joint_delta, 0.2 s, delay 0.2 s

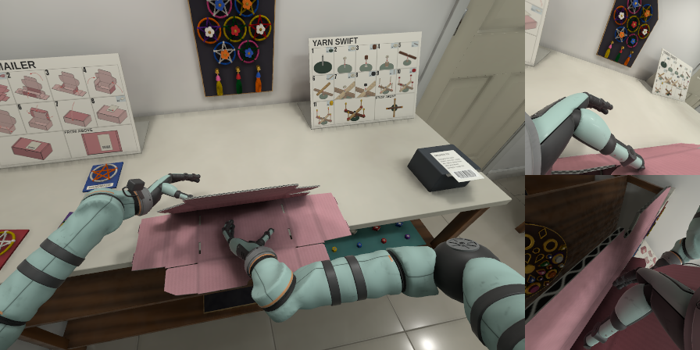R joints 64 29 -86 108 4 -80 35, 498 29 796, 90 -22 -37, 20 98 -9, 81, tips 13 -11 103, 16 87 104, 3 89 105. L joints 28 43 -18 99 79 -42 72, 575 165 855, 13 -91 -38, -96 -20 17, 81, tips 18 11 103, 18 -88 105, 3 -90 106. Torso joints 196. Base. Head 0 35. Camera 175 1 1317, 70 0 -72, 0 -100 0

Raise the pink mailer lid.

R503499496496517499489490t500500500i513490502m500500500 L471510487541471472560500t495505498i501499500m500500500 B500500500
